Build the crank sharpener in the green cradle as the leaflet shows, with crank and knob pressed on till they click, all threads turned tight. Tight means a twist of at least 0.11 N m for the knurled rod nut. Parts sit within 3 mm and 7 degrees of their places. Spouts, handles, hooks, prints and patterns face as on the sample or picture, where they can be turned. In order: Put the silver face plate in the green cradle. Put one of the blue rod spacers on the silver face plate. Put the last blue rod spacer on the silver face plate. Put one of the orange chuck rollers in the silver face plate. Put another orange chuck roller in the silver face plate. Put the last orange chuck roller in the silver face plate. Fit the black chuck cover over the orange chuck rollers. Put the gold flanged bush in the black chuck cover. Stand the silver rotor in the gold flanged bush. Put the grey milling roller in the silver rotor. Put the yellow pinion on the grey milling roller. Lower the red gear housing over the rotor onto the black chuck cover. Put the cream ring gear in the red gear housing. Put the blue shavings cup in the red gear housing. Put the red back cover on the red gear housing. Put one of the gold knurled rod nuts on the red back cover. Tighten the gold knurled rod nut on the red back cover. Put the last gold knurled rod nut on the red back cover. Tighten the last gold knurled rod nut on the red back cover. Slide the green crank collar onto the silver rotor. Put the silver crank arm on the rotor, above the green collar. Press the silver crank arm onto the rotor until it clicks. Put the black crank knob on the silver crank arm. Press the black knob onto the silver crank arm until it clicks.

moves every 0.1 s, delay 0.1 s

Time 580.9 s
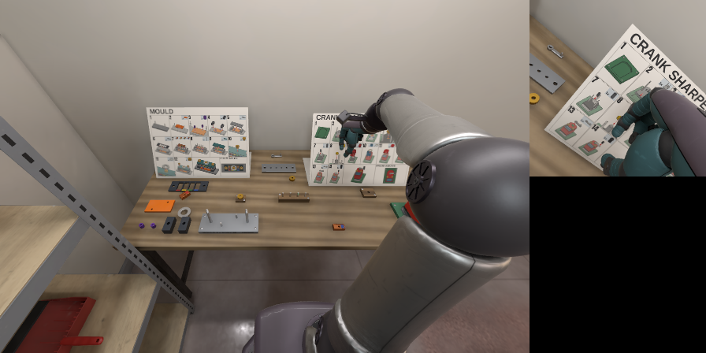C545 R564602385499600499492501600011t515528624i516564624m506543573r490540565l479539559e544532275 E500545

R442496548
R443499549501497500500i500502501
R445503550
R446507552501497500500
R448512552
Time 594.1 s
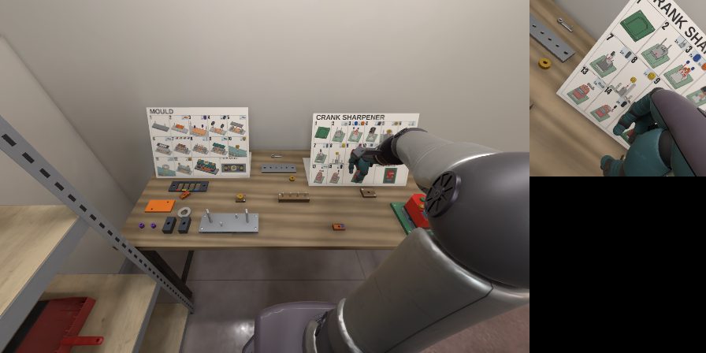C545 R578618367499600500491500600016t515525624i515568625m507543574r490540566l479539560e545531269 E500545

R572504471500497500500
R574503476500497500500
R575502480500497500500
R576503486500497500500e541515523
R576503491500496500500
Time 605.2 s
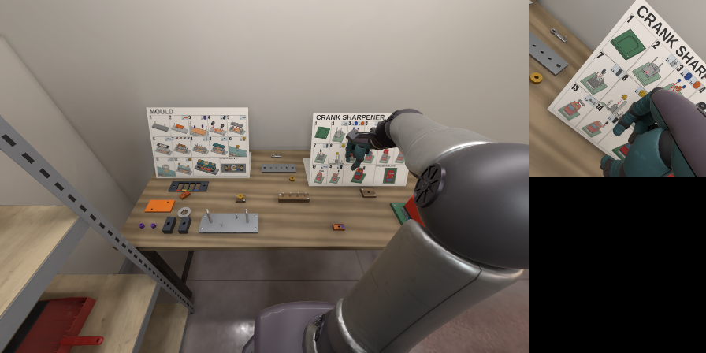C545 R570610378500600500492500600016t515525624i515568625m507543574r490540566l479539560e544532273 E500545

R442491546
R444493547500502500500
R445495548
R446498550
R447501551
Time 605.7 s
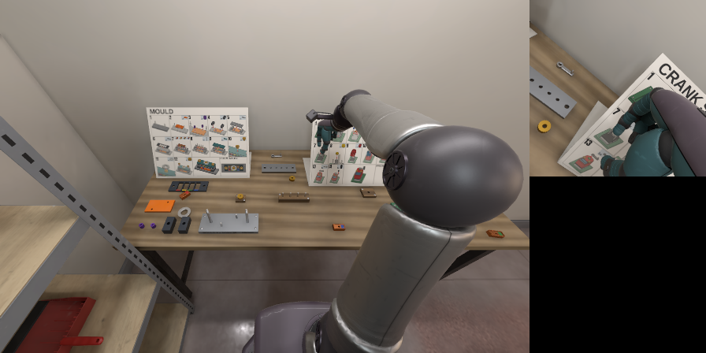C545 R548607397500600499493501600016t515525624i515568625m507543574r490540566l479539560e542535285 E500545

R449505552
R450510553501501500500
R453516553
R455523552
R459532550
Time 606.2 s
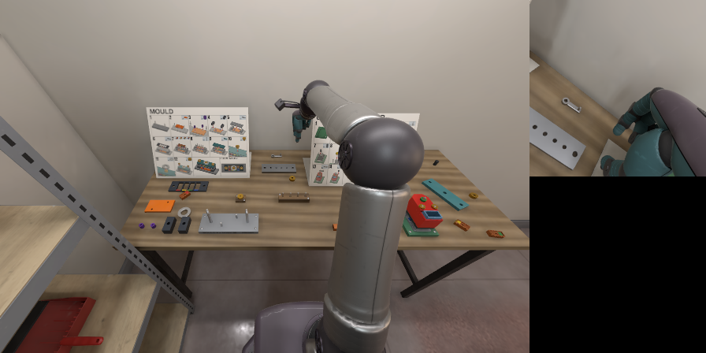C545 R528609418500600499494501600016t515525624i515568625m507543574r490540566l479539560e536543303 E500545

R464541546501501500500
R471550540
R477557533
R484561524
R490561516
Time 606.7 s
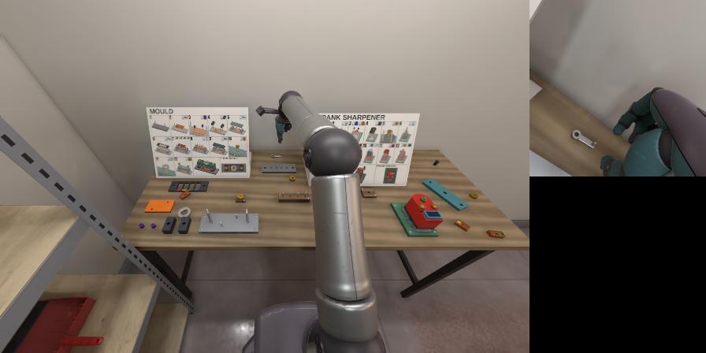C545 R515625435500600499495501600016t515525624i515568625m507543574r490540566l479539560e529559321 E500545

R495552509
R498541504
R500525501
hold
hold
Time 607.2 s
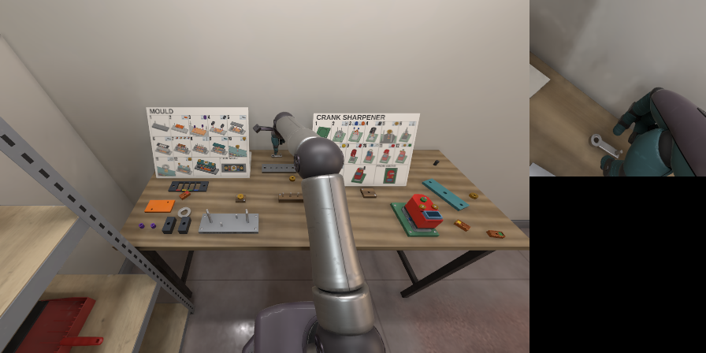C545 R512645440500600500495500600016t515525624i515568625m507543574r490540566l479539560e526568328 E500545

hold
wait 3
R502499499
R503499499
hold
hold
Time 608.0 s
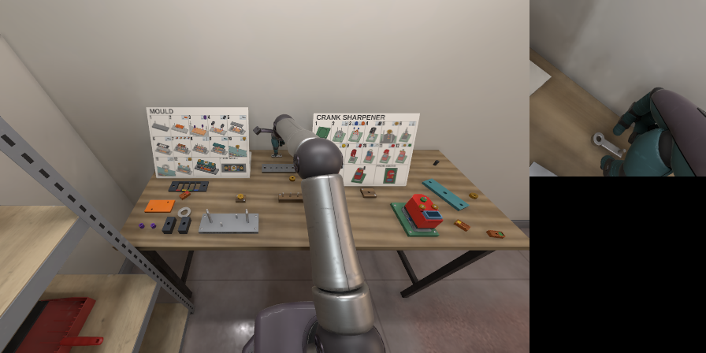C545 R512646440500600500495500600016t515525624i515568625m507543574r490540566l479539560e526568329 E500545

hold
hold
R500496500500497500500
R499494502500494501500
R500493504500490501500
R500494506500488501500
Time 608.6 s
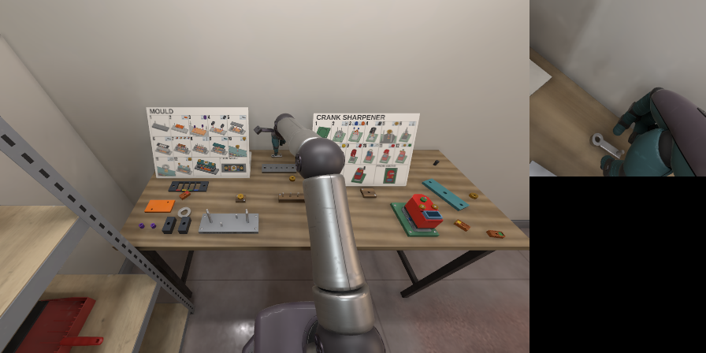C545 R512645441500600500492500600016t515525624i515568625m507543574r490540566l479539560e527568329 E500545

R501499505500489500500
R501504503500492500500
hold
hold
R500501499
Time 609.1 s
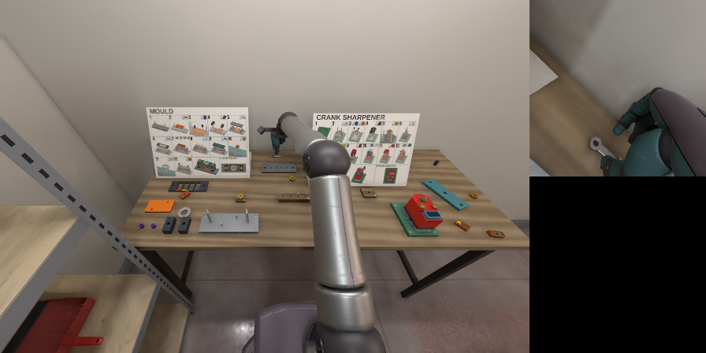C545 R512646442500600500480500598016t515525624i515568625m507543574r490540566l479539560e532571331 E500545

hold
hold
hold
R497509501
R493518502501501500500
R493525502
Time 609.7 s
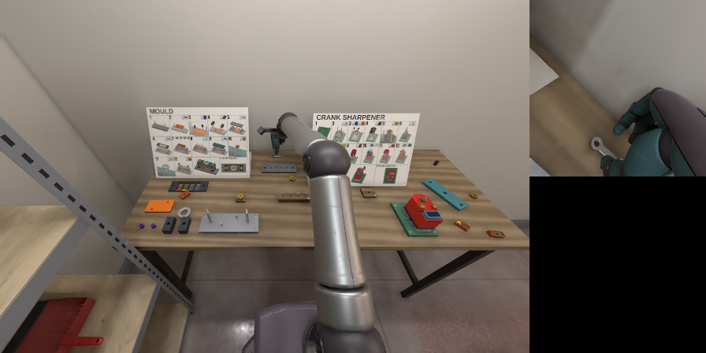C545 R512646443500600500480500598016t515525624i515568625m507543574r490540566l479539560e532571331 E500545

R495524501
R499516500
hold
hold
hold
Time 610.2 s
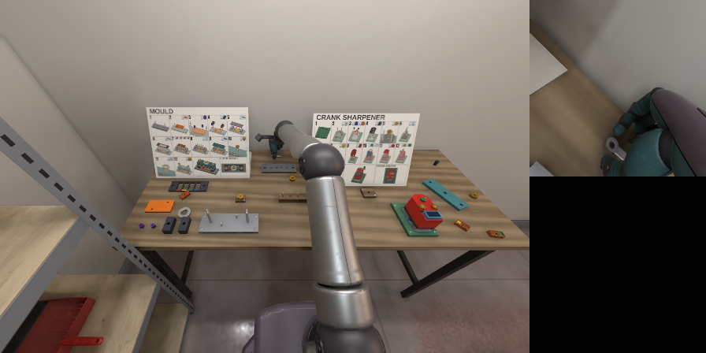C545 R510655443500600500481500598016t515525624i515568625m507543574r490540566l479539560e531575333 E500545

Rt500505500i500495500
hold
Ri500495500
Rt500504500i501494500
Rt500504500i501494500
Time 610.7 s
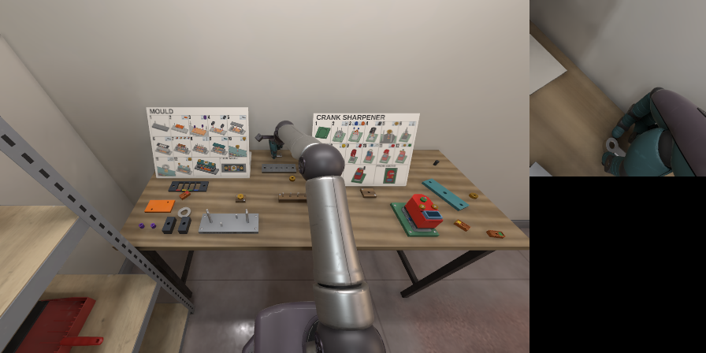C545 R510654444500600501481499598009t515530624i515565626m507543574r490540566l479539560e531575333 E500545

Ri501493500
Rt500499500i500496499
Rt500505498i501492497m499500499r500500499
Rt501511497i502488496m500500497r500500497l500500498
Rt502516495i502487495l500500497
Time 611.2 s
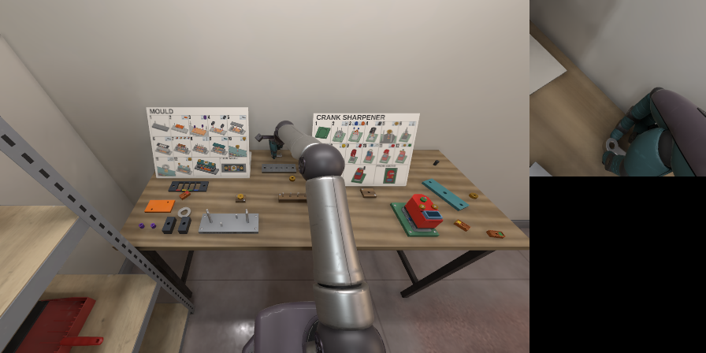C545 R510655444500600501481499598006t515531624i516560625m506543574r490540566l479539559e531575333 E500545

Rm500500497r500500497
Ri502487496m500500497r500500497l501500497
Rm500500497r500500497
Rm500500497r500500497l501501498
Rm500500497r500500497l500500498
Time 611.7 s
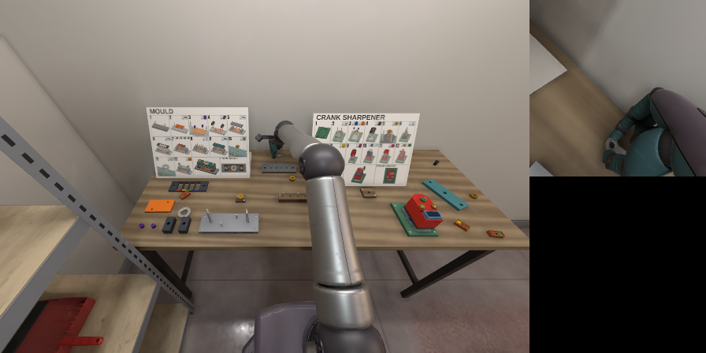C545 R510655443500600501481499598004t515532624i516559625m507544569r490540561l479539555e531575333 E500545

hold
Rm500500497r500501497l500500498
hold
R501499499m500500497l500501499
R501493499
R501486499m500501498r500501499l500501499
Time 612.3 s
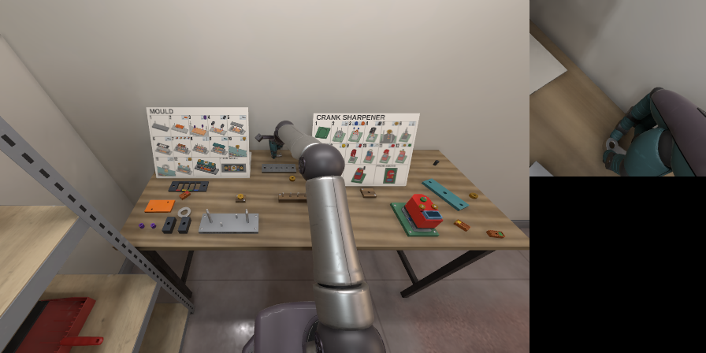C545 R510654443500600501481499598004t515532624i516559625m507544564r490541557l479540552e531575333 E500545

R501481499
R500480499
R500486499r499502499l500501499
R500492499
hold
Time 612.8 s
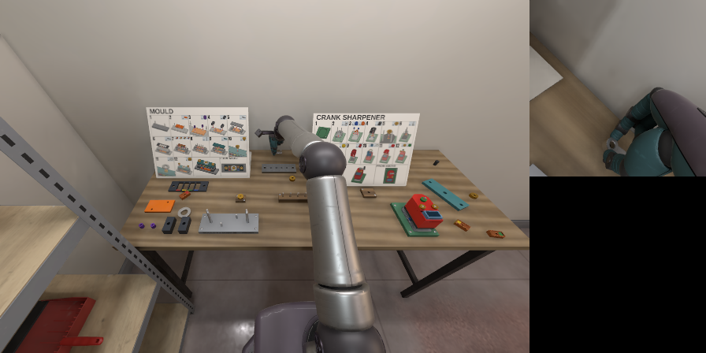C545 R510649443500600500481500598005t515533624i516560626m507545563r490542556l478542551e531573332 E500545

hold
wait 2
R503486496
R506472492
R511456483
R516448473
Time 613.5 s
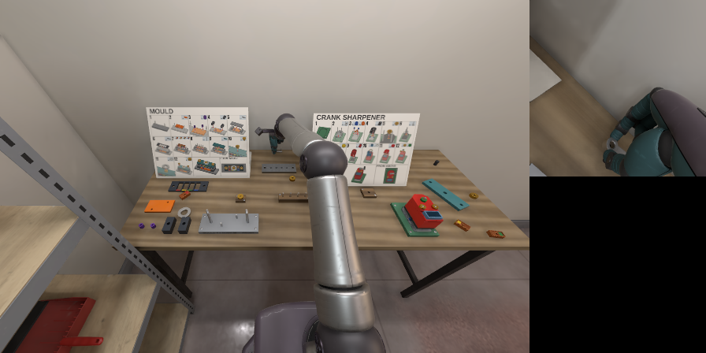C545 R510646443500600501481499598005t515533624i516560626m507545563r490543556l478542550e531571331 E500545

R522446463
R527448454
R532454447
R535460443
R537466441
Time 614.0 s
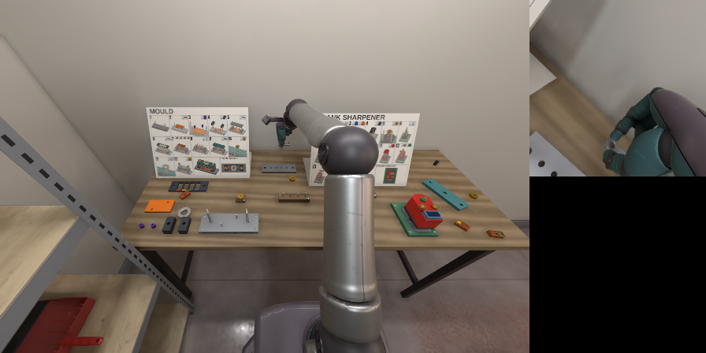C545 R518626429500600501481499598005t515533624i516560626m507545563r490543556l478542550e536553316 E500545

R539472440499500500500
R542476439
R544480439
R546483440
R548485440
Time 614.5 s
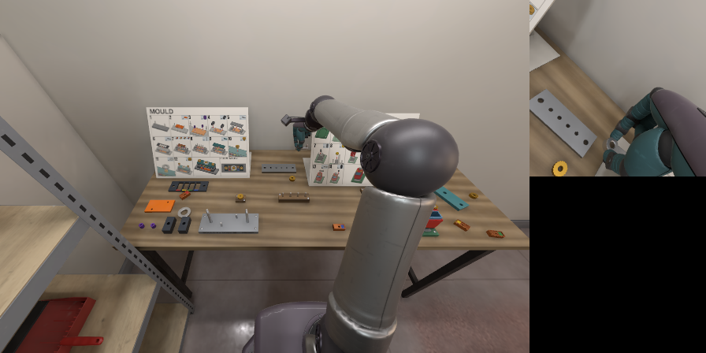C545 R533615406500600501481499598005t515533624i516560626m507545563r490543556l478542550e543539294 E500545

R550488442
R551490443
R553492444
R555493446
R557495448
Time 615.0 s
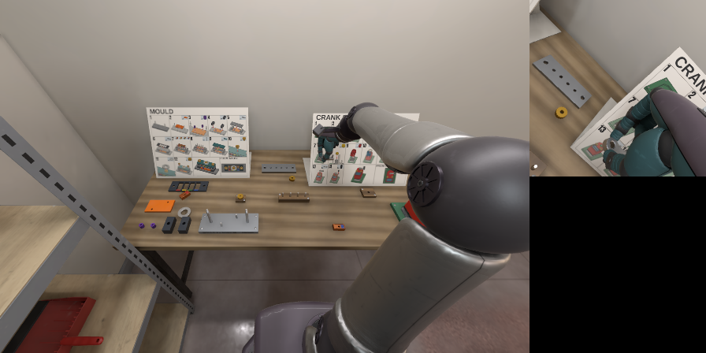C545 R552610384500600501481499598005t515533624i516560626m507545563r490543556l478542550e544532274 E500545

R559496451
R561498454
R564499457
R566501461
R569503464
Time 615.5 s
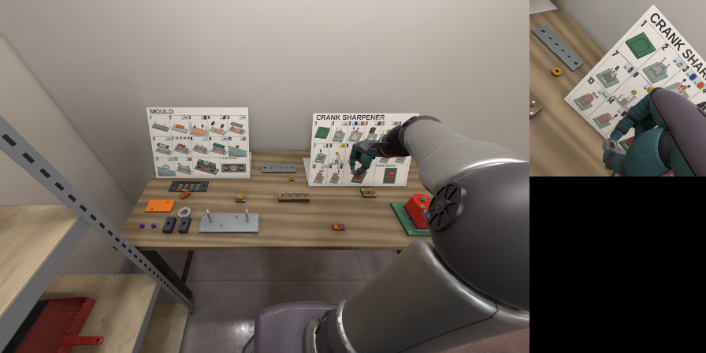C545 R575609365500600500481500598005t515533624i516560626m507545563r490543556l478542550e542531265 E500545

R571505470
R573506475
R574508481
R575510487
R575513494500501500500t503514496
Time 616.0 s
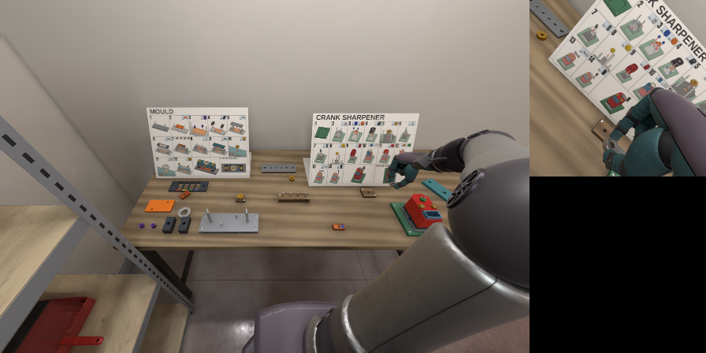C545 R602611353500600500481500598005t515533624i516560626m507545563r490543556l478542550e550532269 E500545

R573517501
R568522508
R559527512
R543530511500500500500
R526528507
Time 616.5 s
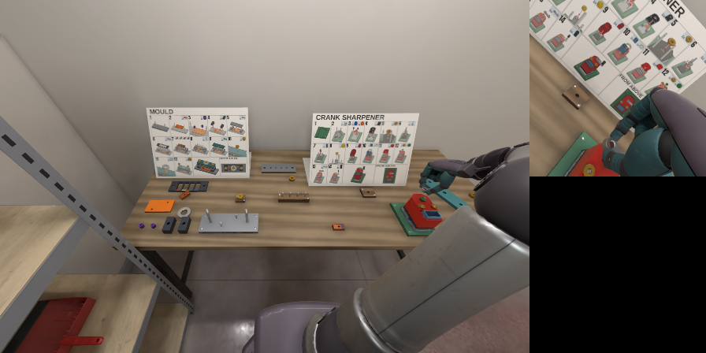C545 R630618353499600500482500598005t516533624i516560626m507545563r490543556l478542550e570540279 E500545

R511520503
hold
hold
hold
hold
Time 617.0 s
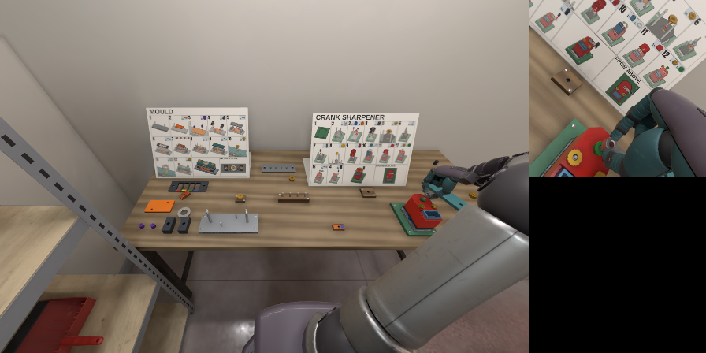C545 R636626355499600500482500598005t516533624i516560626m507545563r490543556l478542550e577545282 E500545

hold
hold
hold
R498499499
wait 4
R499500499
R500501499500498499500
R500503499
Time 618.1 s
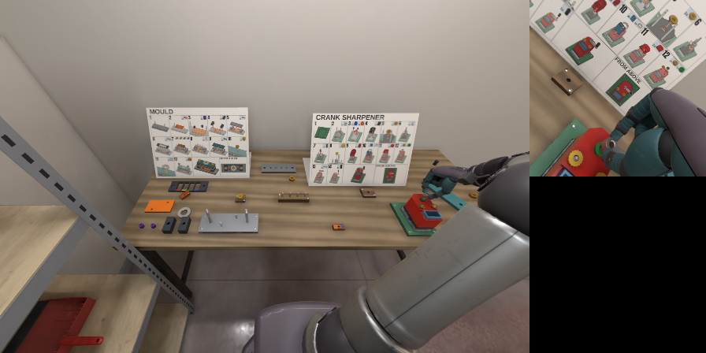C545 R636626355499600500482500598005t516533624i516560626m507545563r490543556l478542550e577545282 E500545

R500504499
R499504499
R499504499t500514495
R499504499
R499504499
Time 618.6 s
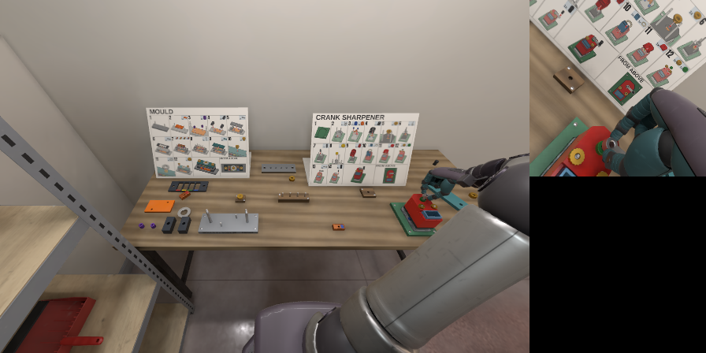C545 R636628355500600500480500598005t515533624i516560626m507545563r490543556l478542550e577545282 E500545

R500504499
R500504499
R500503499
Rt503514496
hold
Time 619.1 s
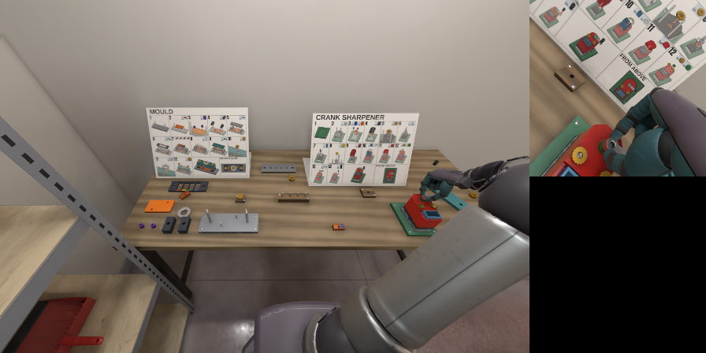C545 R636629355500600500480500598005t514533624i516560626m507545563r490543556l478542550e578546283 E500545

hold
hold
hold
Rt501507498i501493498
Rt499500500i500499500
Rt500498500i500502500
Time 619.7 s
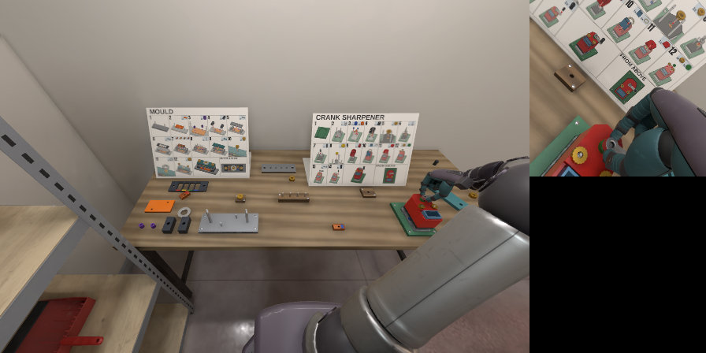C545 R636630355500600500480500598005t515533624i516560626m507545563r490543556l478542550e578546283 E500545

Rt500496500i499504500
Rt500495500i499507500m500500502r500499502l500499501
Rt500495500m500497504r501497503l501498505
Rt500499500m500500505r500499505l500499504
Ri500500499m500500504r500499503l501498504
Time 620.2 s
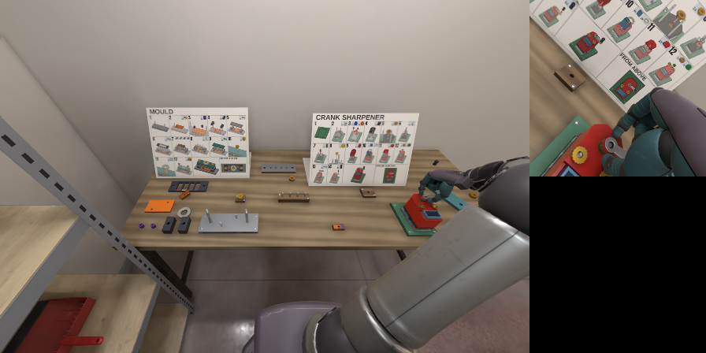C545 R636630355500600500480500598014t515527624i515566626m507544564r490542557l478541552e578546283 E500545

Rm499500507r500501505l501499504
Rr500499505l501499504
Rm500500505r500499505
Rr500500502
R499496499r500500501l500500501
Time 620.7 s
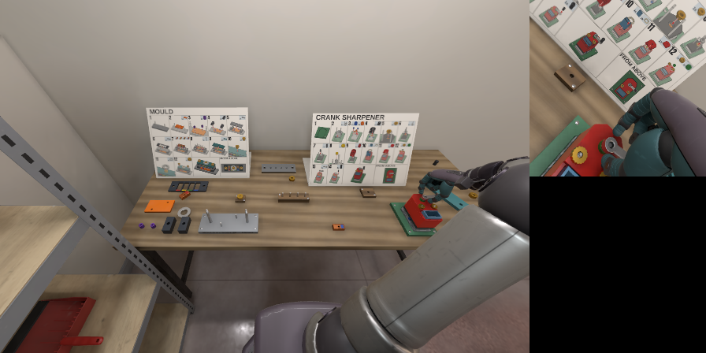C545 R636630355500600500480500598013t515527624i515567625m506543573r490540565l479539559e578546283 E500545

R499491499
R499486499
R499485499
R499487499
hold
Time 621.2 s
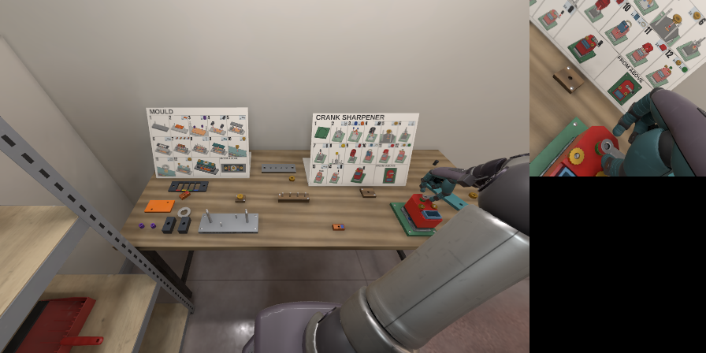C545 R636627355500600500480500598013t515527624i515567625m507543574r490540566l479539560e577545282 E500545

hold
hold
hold
Ri500501500
Rt515505500i500508501m499500505r500500501
Rt539523493i500535498m498511532r499500517l500499504
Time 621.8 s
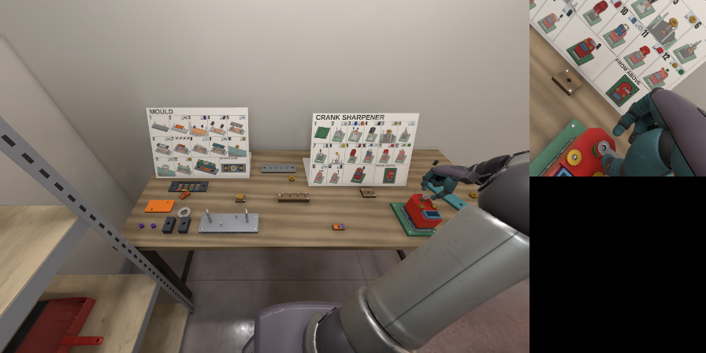C545 R636625355500600500480500598013t515527624i515568625m507543574r490540566l479539560e576545282 E500545

Rt549542478i503559485m496554551r496527548l497508529
Rt535556462i510561474m497598529r493578546l487543544
Rt503557456i510540475m500596493r493597515l479573526
Rt490537470i508518485r496576484l483573496
Rt493514488i503503497m502511492r500525487l494534489
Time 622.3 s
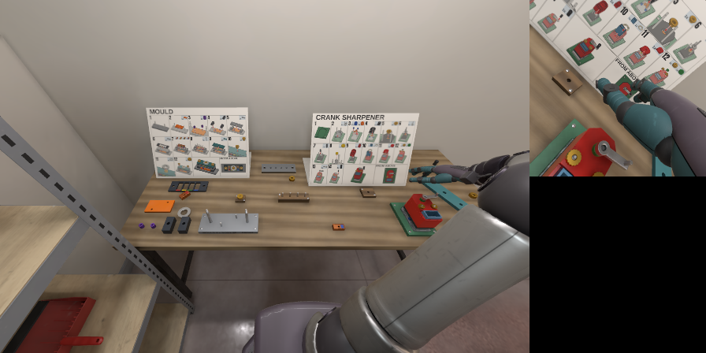C545 R636625355500600500480500598032t567594581i524639601m503643612r483624614l462594603e576545282 E500545

Rt500498502i498489511m500492507r501503497l500510493
Rt498485511i491460526m499452521r501476513l501494504
Rt487472513i491429526m500411499r504429508l506466512
Rt474461507i495423513m502413466r506408473l515431494
Rt467460495i500449501m503447449r505434452l516434466
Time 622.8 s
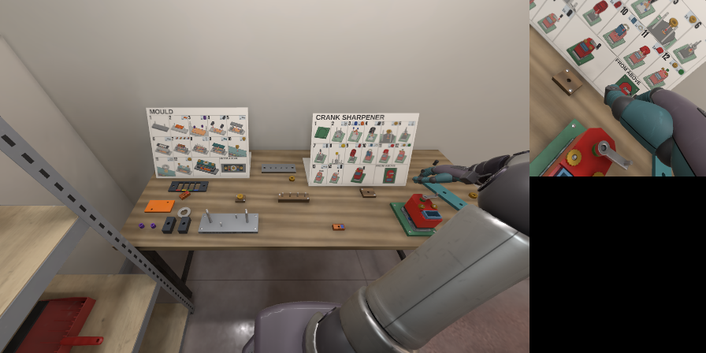C545 R636625355500600500480500598000t552581589i516587628m504575620r486586619l465592603e576545282 E500545

Rt475471492r503475458l505462460
Ri500496499l505491475
Rt494495497i500497499r501499493l504500493
Rt498498498i500496499m500500499r500500495l501500495
R499497499502504501500t499498499i501496499r500500497
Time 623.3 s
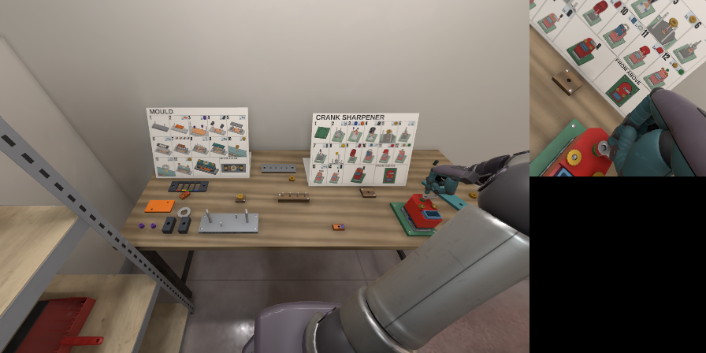C545 R636625355500600500480500598000t522546581i517551625m506544575r490540568l478538563e576545282 E500545

R499496499505508502500t499499499
R500495497508513503500
R500496496510517504500
R500496495512520504500
R499497495513521504500
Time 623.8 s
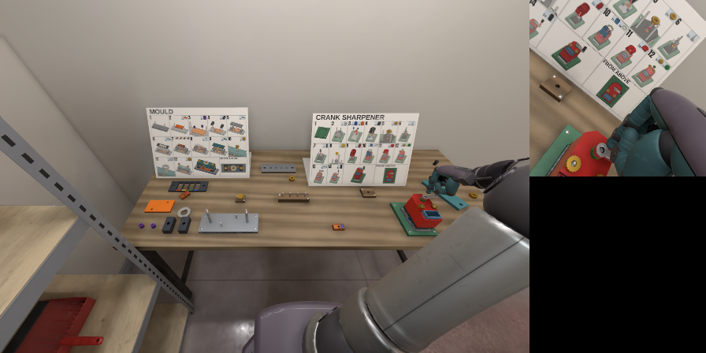C545 R636624355497600508494492599000t521544580i518548625m506544574r490540566l477538560e575543280 E500545

R499498495513522503500
R499499496514522502500
R500499496513521501500
R500501496512520500500
R500504497510516500500
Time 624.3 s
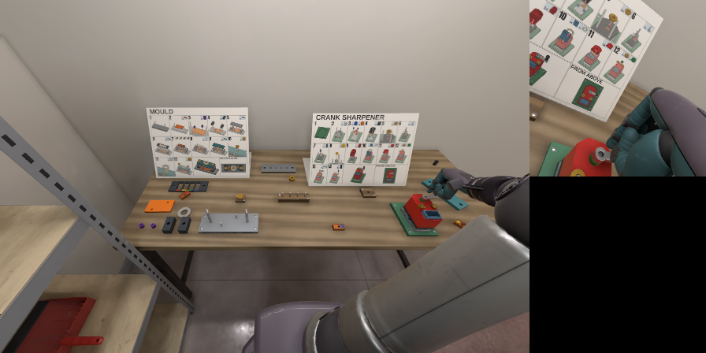C545 R636623354499596527523474594000t521544580i518548625m506544574r490540566l477538560e570539273 E500545

R500507497507511500500
R500507498504506500500
hold
hold
hold
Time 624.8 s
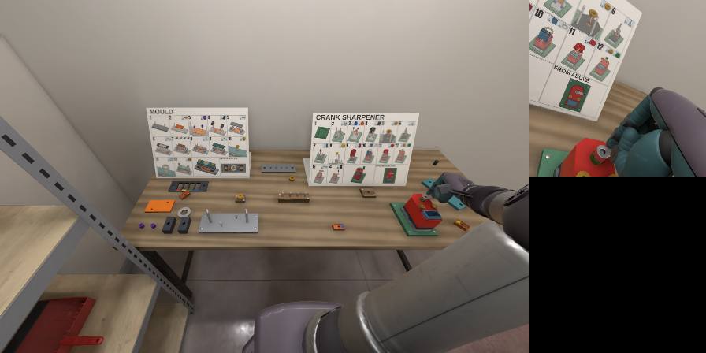C545 R637625354503594534534467588000t521544580i518548625m506544574r490540566l477538560e568538270 E500545

hold
R499503499500501500500
R499506499
R499508499
R499507499
R499506499
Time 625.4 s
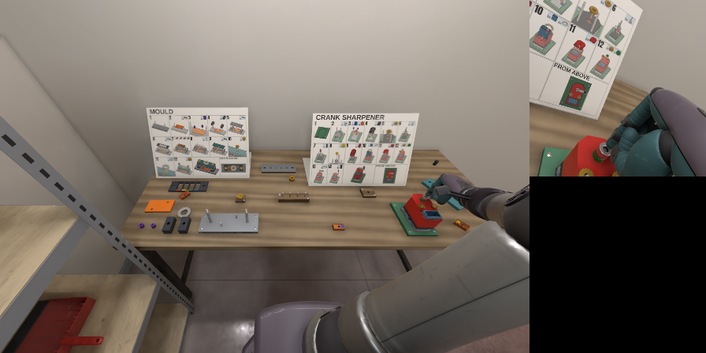C545 R637627354503594534535467588000t521544580i518548625m506544574r490540566l477538560e569538270 E500545

R499504499
R499504499
R499504499
R499505499i499500500
R499506500
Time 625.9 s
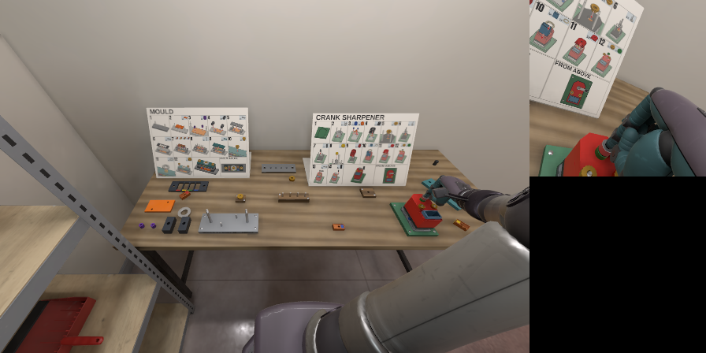C545 R637628354503594534535467588000t521544580i518549625m506544574r490540566l477538560e570538270 E500545

Ri500499500
hold
Ri500498499
hold
Ri500497499
Ri499500500
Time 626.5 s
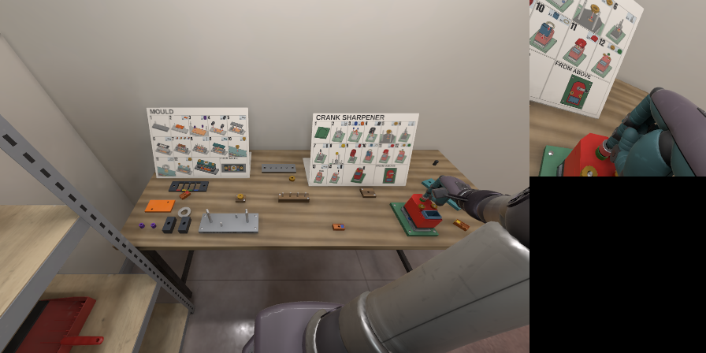C545 R637628354503594535535466587000t521544580i517549625m506544574r490540566l477538560e570538271 E500545

R500506499i500499500
R500507499i500497499
R500508499
R500509500
R500510500i500496499
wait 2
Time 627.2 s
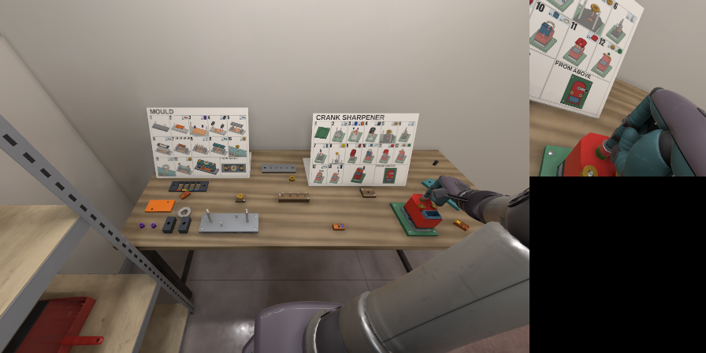C545 R637628354504594535535466587000t521544580i517548625m506544574r490540566l477538560e570539271 E500545

hold
R499507499
R499504499
R500501499
R500498499499500500500
R500496499
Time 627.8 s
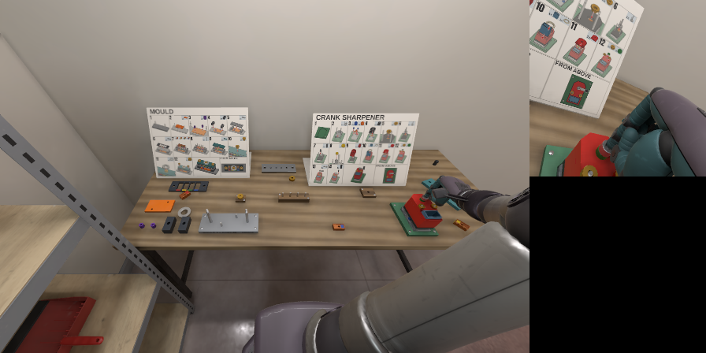C545 R637628354503594535535466588000t521544580i517548625m506544574r490540566l477538560e570538270 E500545

R499492499i500497499
R499485500i500499500
R499477500i500502501
R500471500
R500467499
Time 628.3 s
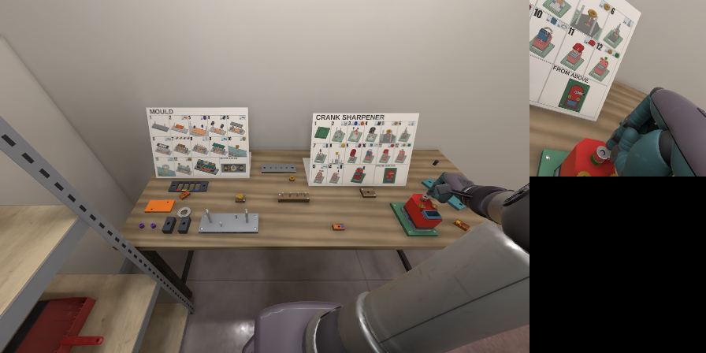C545 R636624354503594534535467588000t521544580i518547624m506544574r490540566l477538560e567537270 E500545

R500469499
R499474499
R499483499
hold
hold
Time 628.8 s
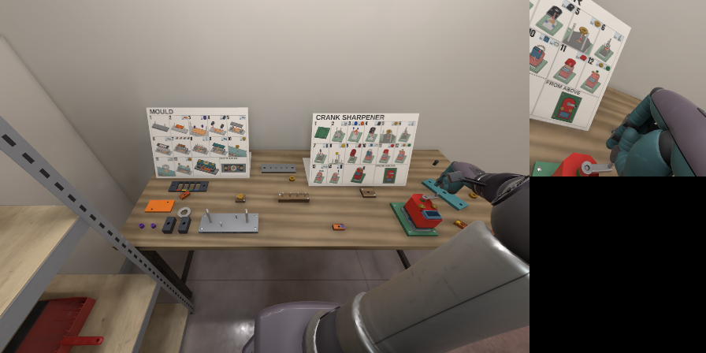C545 R637614354504594534535467588000t521544580i518548624m506544574r490540566l477538560e562535269 E500545

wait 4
R500500500
hold
hold
Rt500500502i499503501
Rt499498518i498517504
Rt496481538i497538504
Rt495458540i498549499l501500500
